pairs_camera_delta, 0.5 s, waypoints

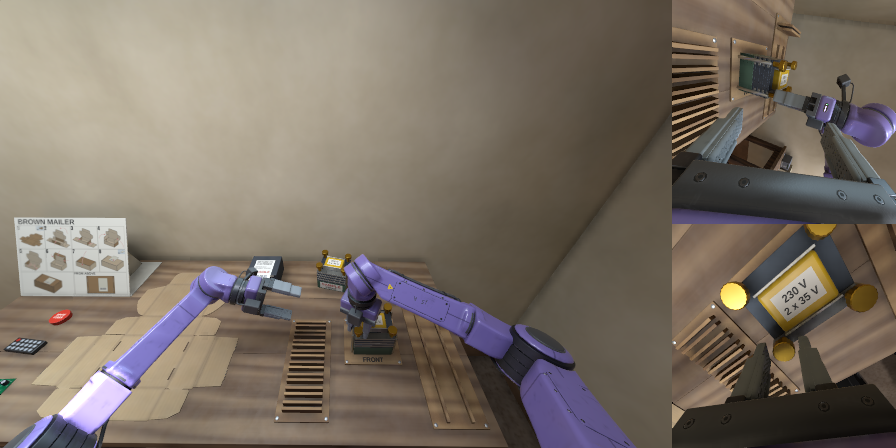R 63 290 639, 0 83 55, 89 25 -39, 35. L -121 216 625, 94 29 19, 34 -78 -52, 94. Base. Camera 1564, 0 -83 -56

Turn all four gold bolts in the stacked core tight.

R: position x=+0 y=-18 z=-2 rotation rx=+0.0 ry=-7.5 rz=-5.0 grip=-1 | L: position x=+0 y=+0 z=+0 rotation rx=+0.3 ry=+0.4 rz=+0.1 grip=+1 | base forward=+0 left=+0 turn_left=+0.0
